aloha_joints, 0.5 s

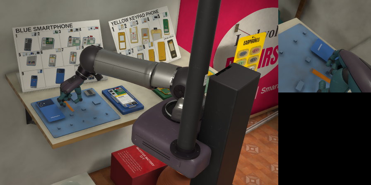R joints -14 92 -61 61 112 87 -128, 646 -5 16, 1 6 -100, 26 96 6, 25, tips 16 19 107, 16 74 108, 6 44 74, -10 40 66, -22 39 60. Torso joints 856. Base. Camera -525 971 1042, 53 -66 -53, -75 -66 7
[-0.246, 1.609, -1.058, 1.057, 1.947, 1.514, -2.233, 0.26, 0.016, 0.019, 0.107, 0.016, 0.074, 0.108, 0.006, 0.044, 0.074, -0.010, 0.040, 0.066, -0.022, 0.039, 0.060, 0.856, 0.000, 0.000, 0.000]

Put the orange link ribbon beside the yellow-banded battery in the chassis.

[-0.242, 1.610, -1.059, 1.048, 1.948, 1.511, -2.238, 0.09, 0.017, 0.028, 0.107, 0.019, 0.062, 0.108, 0.006, 0.044, 0.075, -0.010, 0.040, 0.066, -0.021, 0.039, 0.059, 0.856, 0.000, 0.000, 0.000]
